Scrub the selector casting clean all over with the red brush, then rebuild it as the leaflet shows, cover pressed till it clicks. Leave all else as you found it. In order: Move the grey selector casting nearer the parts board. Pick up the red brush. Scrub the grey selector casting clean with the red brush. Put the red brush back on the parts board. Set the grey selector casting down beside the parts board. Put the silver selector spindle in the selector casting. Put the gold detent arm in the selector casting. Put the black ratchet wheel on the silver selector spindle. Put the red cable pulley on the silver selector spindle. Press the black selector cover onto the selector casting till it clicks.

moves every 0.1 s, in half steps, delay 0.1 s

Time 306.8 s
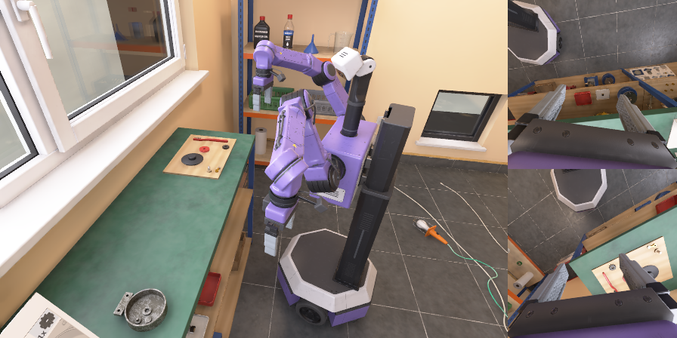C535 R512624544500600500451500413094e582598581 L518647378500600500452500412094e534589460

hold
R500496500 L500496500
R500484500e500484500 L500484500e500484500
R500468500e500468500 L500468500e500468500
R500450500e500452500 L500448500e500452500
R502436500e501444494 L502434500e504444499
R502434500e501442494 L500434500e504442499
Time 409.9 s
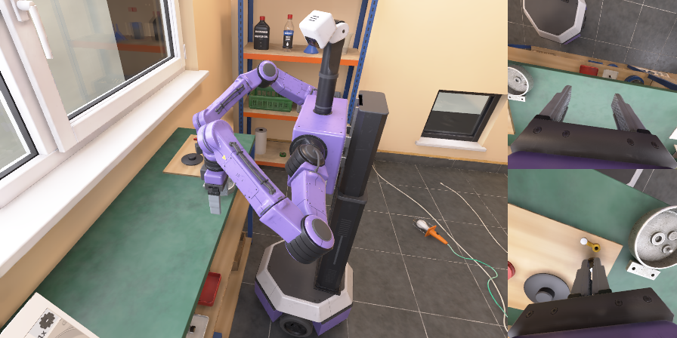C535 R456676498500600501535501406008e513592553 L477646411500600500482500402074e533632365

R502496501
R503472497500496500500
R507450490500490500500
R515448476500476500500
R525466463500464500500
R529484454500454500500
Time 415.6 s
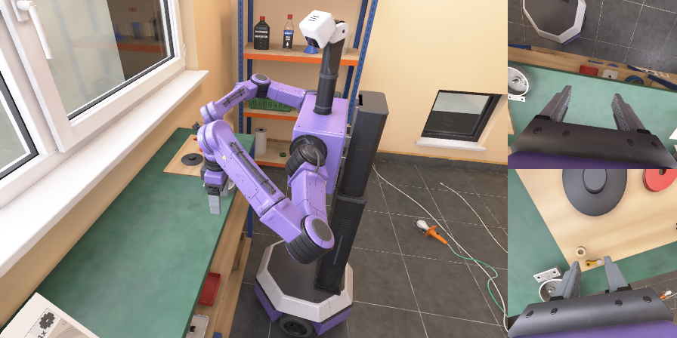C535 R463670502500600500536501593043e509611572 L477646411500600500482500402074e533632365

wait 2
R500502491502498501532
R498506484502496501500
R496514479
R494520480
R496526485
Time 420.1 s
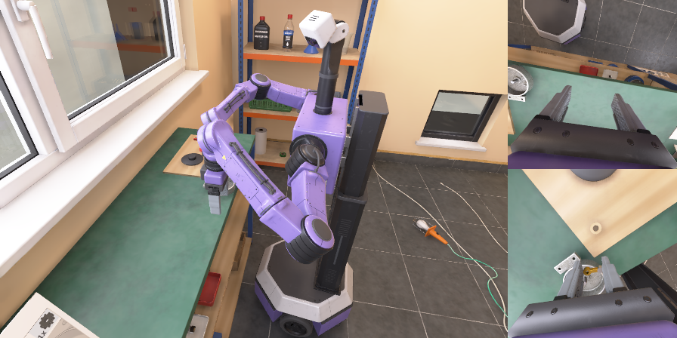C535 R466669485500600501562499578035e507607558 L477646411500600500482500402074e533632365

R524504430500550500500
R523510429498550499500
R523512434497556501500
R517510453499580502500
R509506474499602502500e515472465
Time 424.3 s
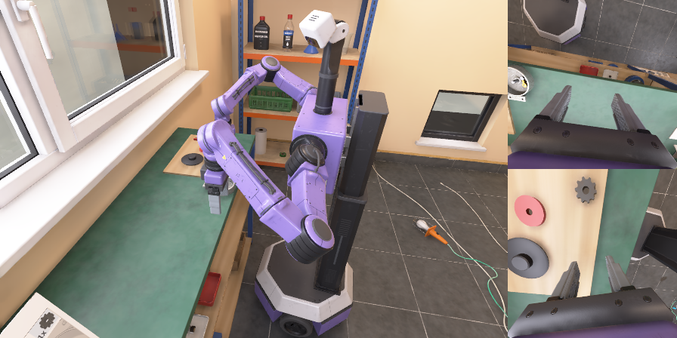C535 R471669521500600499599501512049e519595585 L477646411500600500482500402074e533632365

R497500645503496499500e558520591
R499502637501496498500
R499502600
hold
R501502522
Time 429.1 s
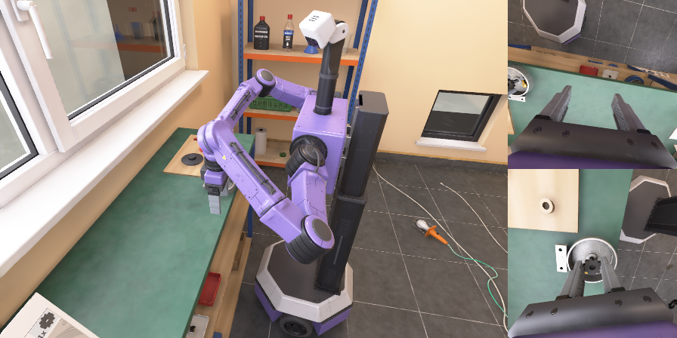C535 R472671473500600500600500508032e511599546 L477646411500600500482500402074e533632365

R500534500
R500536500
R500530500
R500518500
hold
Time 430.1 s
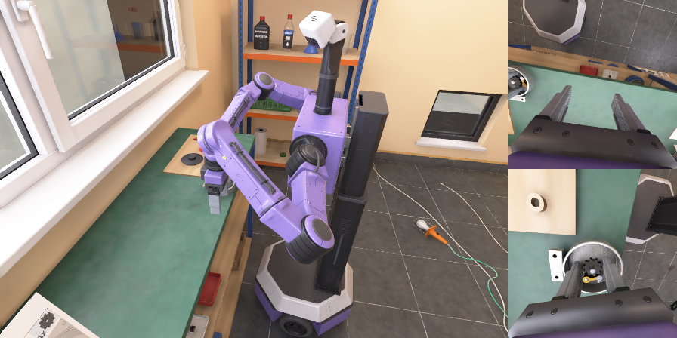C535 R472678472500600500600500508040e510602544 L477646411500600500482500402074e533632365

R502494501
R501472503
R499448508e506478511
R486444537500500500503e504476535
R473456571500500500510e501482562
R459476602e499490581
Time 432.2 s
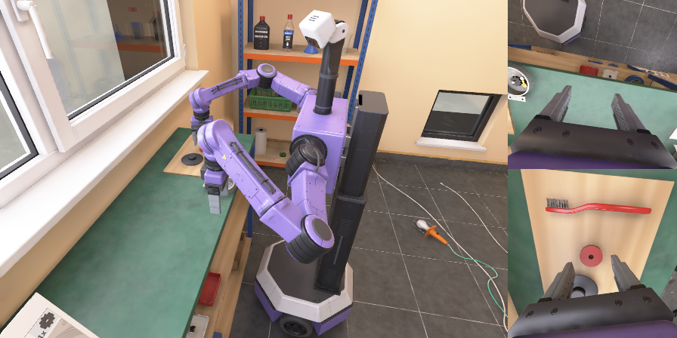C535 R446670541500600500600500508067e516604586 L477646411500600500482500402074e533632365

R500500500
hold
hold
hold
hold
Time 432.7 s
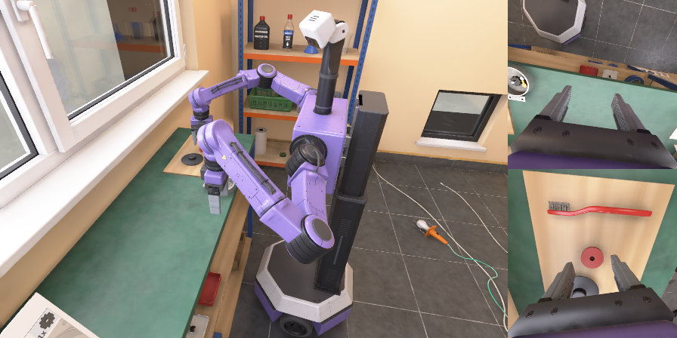C535 R446670542500600500600500508067e516604587 L477646411500600500482500402074e533632365

R500522500
R499544502
R499552502
R499544502
hold
hold
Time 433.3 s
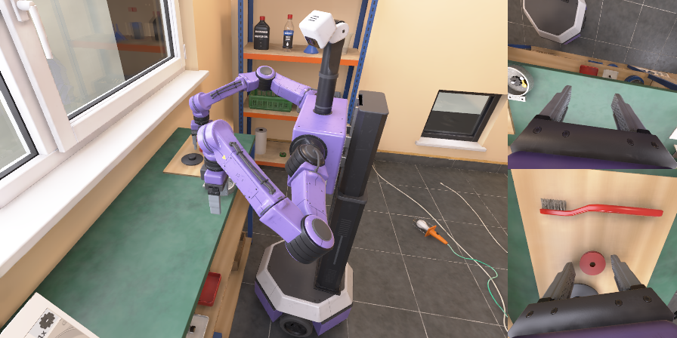C535 R446676542500600500600500508067e515607587 L477646411500600500482500402074e533632365

hold
R500500500500500500460
R500500500500500500460
R500500500500500500460
R500500500500500500490
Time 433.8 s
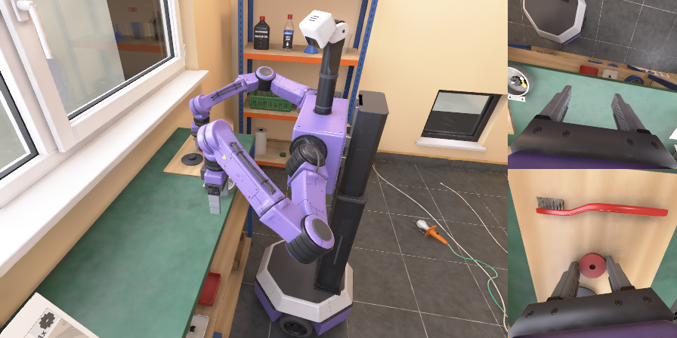C535 R446678542500600500600500508046e515607587 L477646411500600500482500402074e533632365

R501496498500500500490
R505474489500500500490
R510450472e504476491
R526450437e499470478
R540464400e492474464
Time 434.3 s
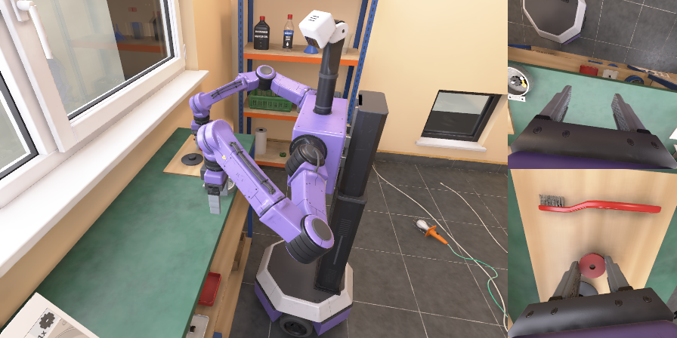C535 R447673540500600500600500508045e515606586 L477646411500600500482500402074e533632365

R549482375
R553488364
R554490362
R555490360e486480424
R555490360e485486419
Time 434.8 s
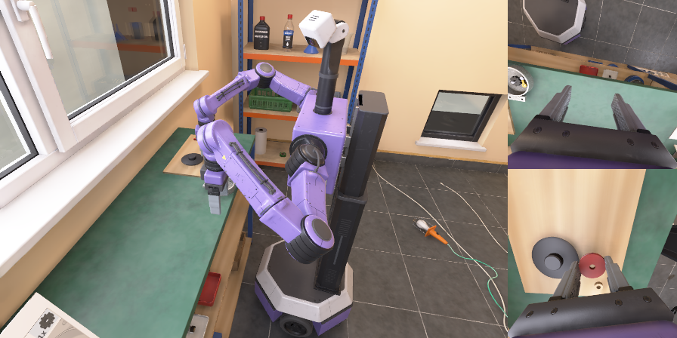C535 R456669515500600500600500508045e513600576 L477646411500600500482500402074e533632365

R555494360e488490414
R555496360e490492408
R555502360e493496403
R555510360e497502398
R552516368e500510402
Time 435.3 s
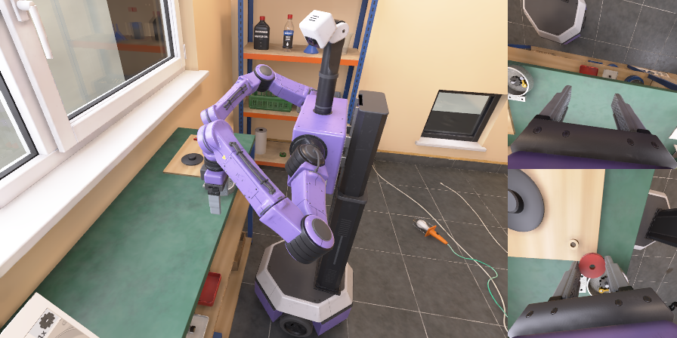C535 R466669487500600501600500508045e511598559 L477646411500600500482500402074e533632365

R537514405
R522508446
hold
hold
hold
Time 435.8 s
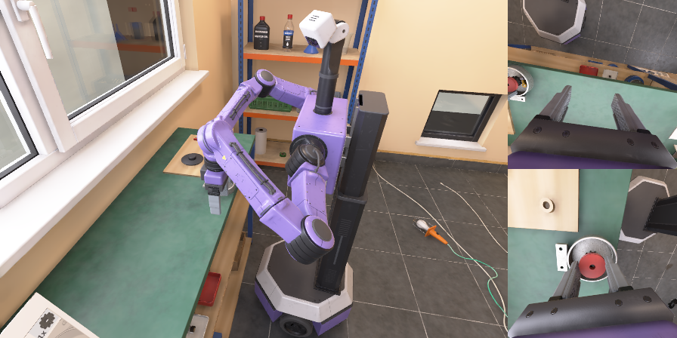C535 R472671472500600500600500508045e511599545 L477646411500600500482500402074e533632365

hold
R499506502
R499512502
R499520502
R500522500
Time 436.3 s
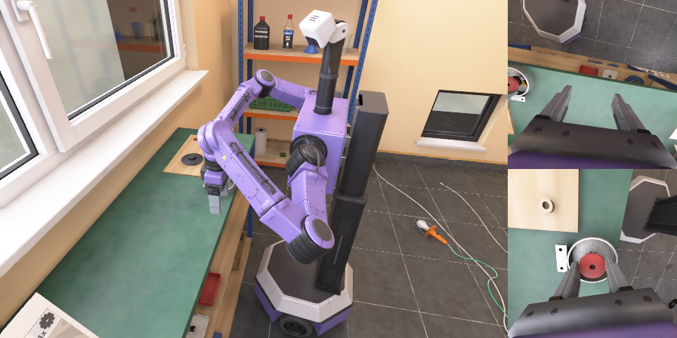C535 R472672472500600500600500508045e511599545 L477646411500600500482500402074e533632365

R500524500
R500522500
R502516501
hold
R502504501
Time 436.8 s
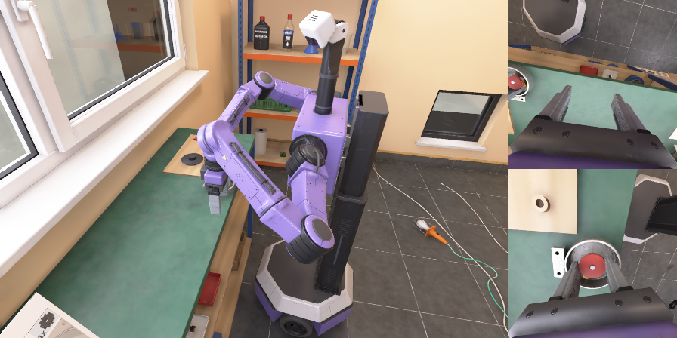C535 R472676472500600500600500508045e510601545 L477646411500600500482500402074e533632365

hold
hold
R500504500500500500510
hold
hold
hold
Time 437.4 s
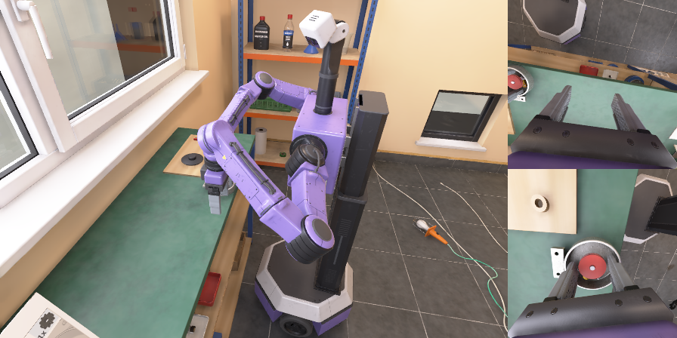C535 R472676472500600500600500508055e510601545 L477646411500600500482500402074e533632365

R498486505
R491460516
R473448536
R449456567e498492545
R429476591e493508556
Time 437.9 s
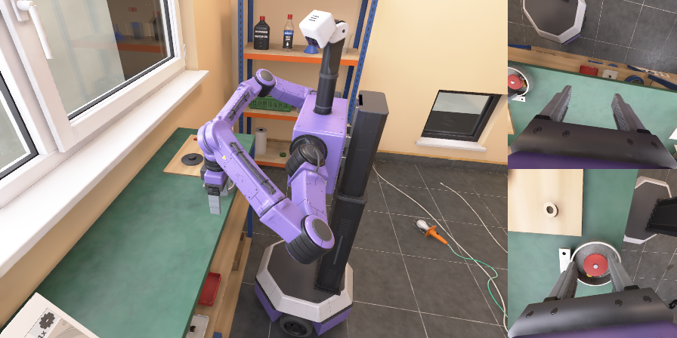C535 R470671475500600500600500508055e510599546 L477646411500600500482500402074e533632365

R416490607e490518561
R411496614e492520558
R412494614e493520551
R413494613e494522543
R413494613e495526537
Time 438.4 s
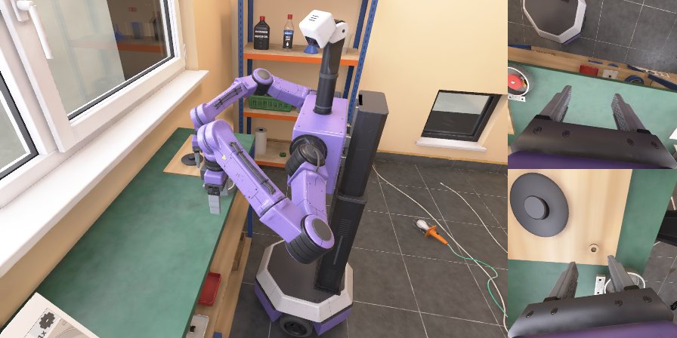C535 R454668496500600500600500508055e509602558 L477646411500600500482500402074e533632365

R412496614
R411496614
R428496595
R453496562
hold
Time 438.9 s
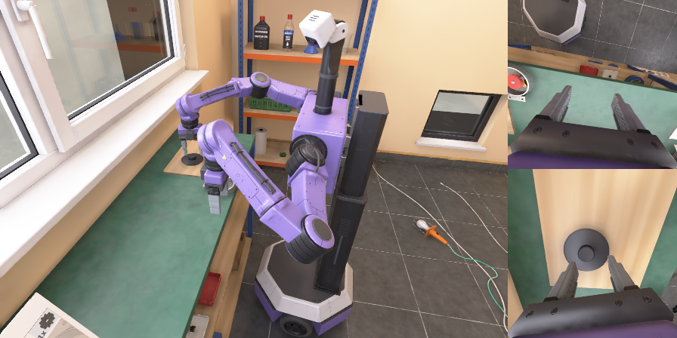C535 R437668517501600500600499508055e508607563 L477646411500600500482500402074e533632365

hold
hold
R500500500
R500504500
R501524498
R499546497502498501500
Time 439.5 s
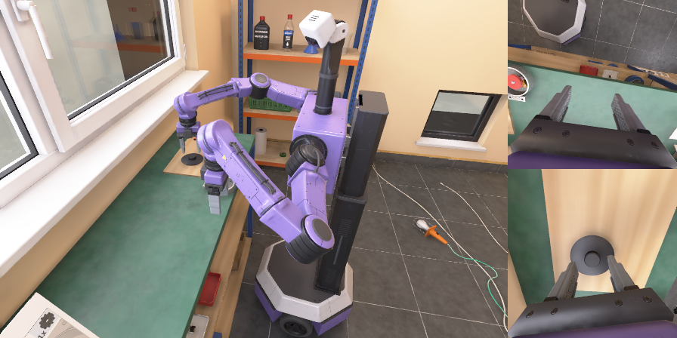C535 R436667520500600500600500508055e508608563 L477646411500600500482500402074e533632365

R499552497
R499544497
R500524500
hold
R502504501
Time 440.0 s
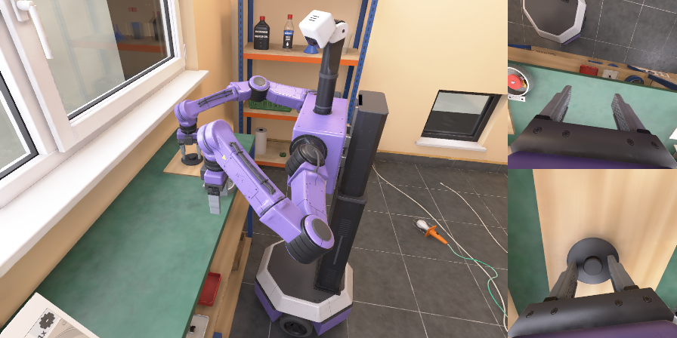C535 R435675519500600501600500509055e507611562 L477646411500600500482500402074e533632365

R500502500500500500460
R500500500500500500460
R500500500500500500460
R500500500500500500467
Re500508504
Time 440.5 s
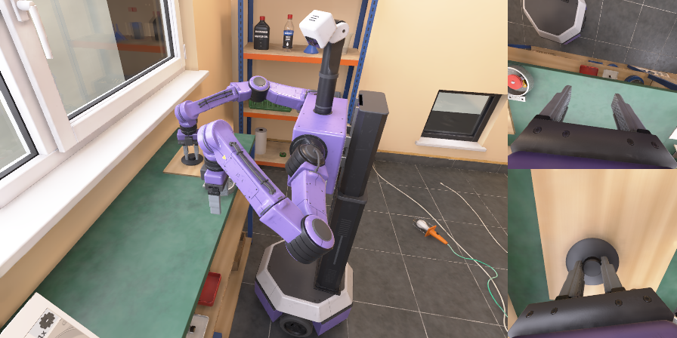C535 R436676519500600501600500509032e507611562 L477646411500600500482500402074e533632365

hold
Re498522510
R500498500e498524510
R503476497e499510508
R509452489e502488501
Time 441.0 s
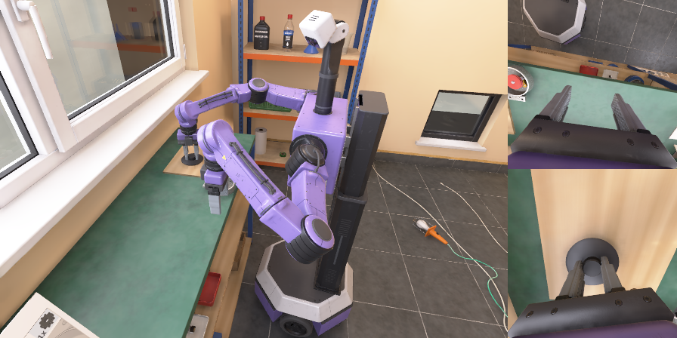C535 R435676519500600501600500509032e506614564 L477646411500600500482500402074e533632365

R529448460e507474499
R550462430
R568480405
R575490395
R578494392
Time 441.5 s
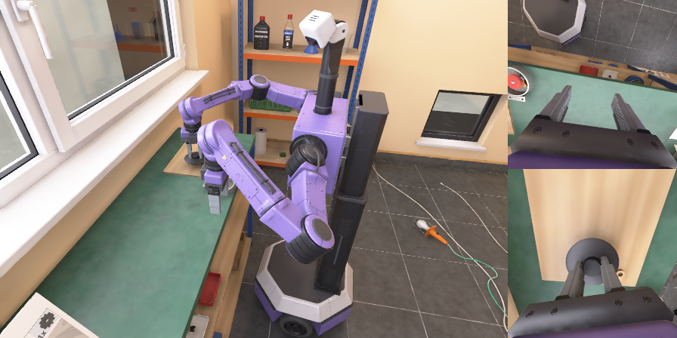C535 R443668508499600501600501509032e507610563 L477646411500600500482500402074e533632365

R578494392e504480462
R578494392498500499500e502486457
R578494392e500494454
R576496392e502494446
R578494392e503494438
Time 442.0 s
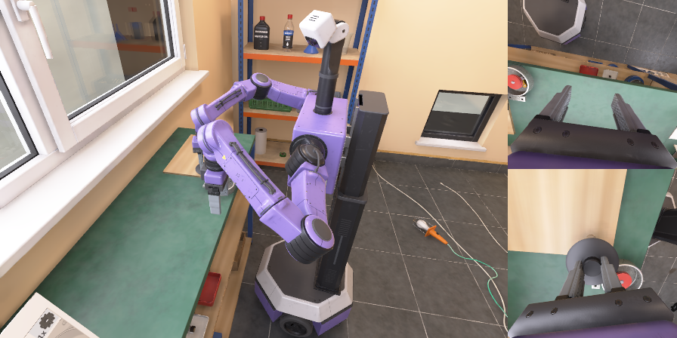C535 R458667487500600501600500509032e508606555 L477646411500600500482500402074e533632365

R578494392e508490433
R575494395e511490431
R556496422e511492446
R533498455e506498467
hold
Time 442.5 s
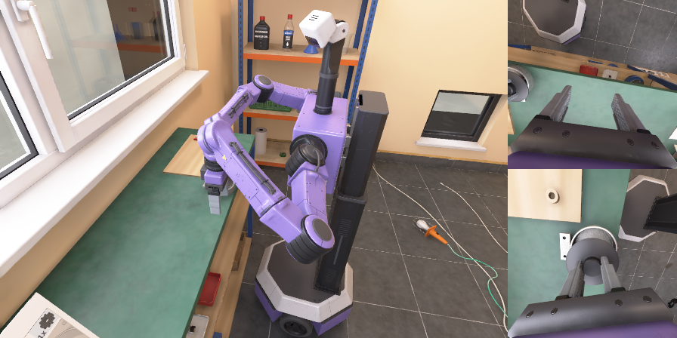C535 R472666467500600501600500509032e509604543 L477646411500600500482500402074e533632365

hold
hold
R500500500
R500502511
R498510534
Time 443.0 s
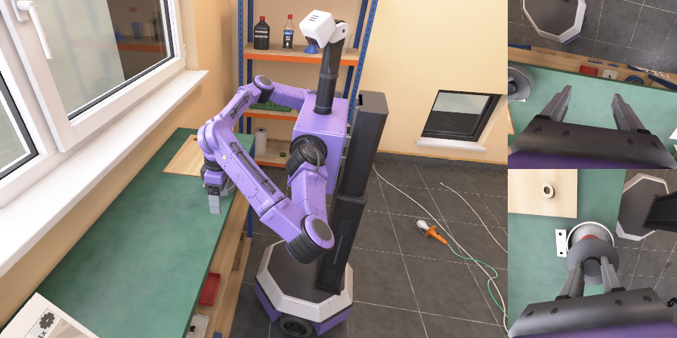C535 R473666466500600500600500509032e509604541 L477646411500600500482500402074e533632365

R497516547
R498522539
R499524522
R501524507
R500526500
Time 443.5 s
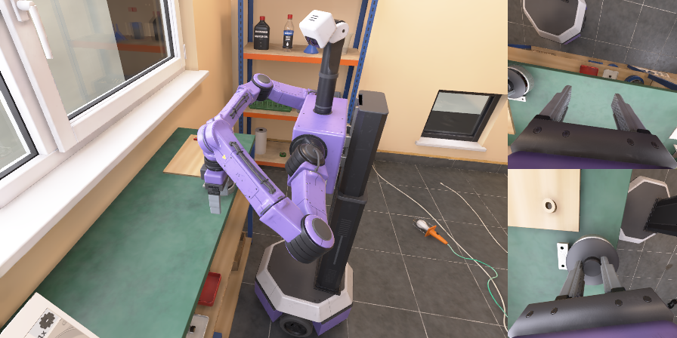C535 R472670472500600500600500509032e509604547 L477646411500600500482500402074e533632365

R500526500
R502526501
R502528501
R502532501
R500532500
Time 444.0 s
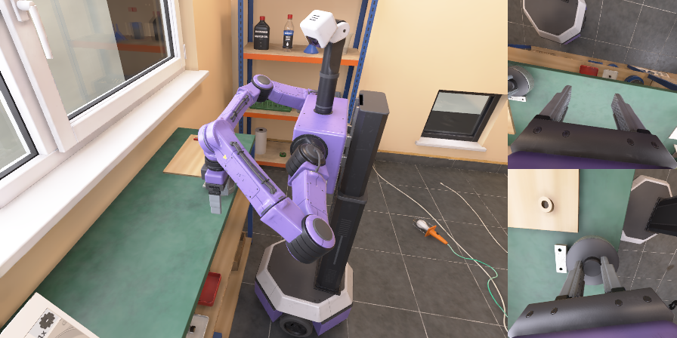C535 R472672472499600500600501509032e508605547 L477645411500600500482500402074e533632365

hold
hold
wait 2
R500526500e495518502
R500514500
R500500500
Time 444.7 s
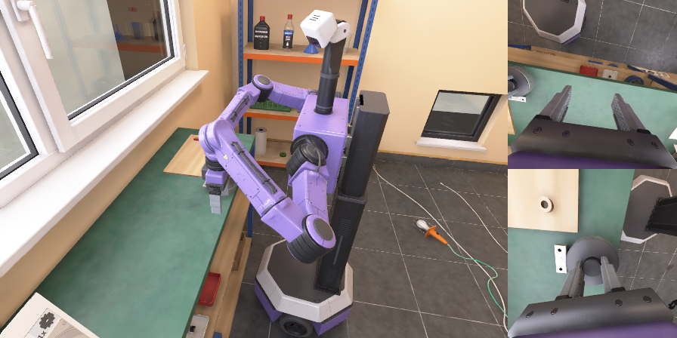C535 R472672472499600500600501508032e508606547 L477645411500600500482500402074e533632365

R500488500
R500480500
hold
R502484501
hold
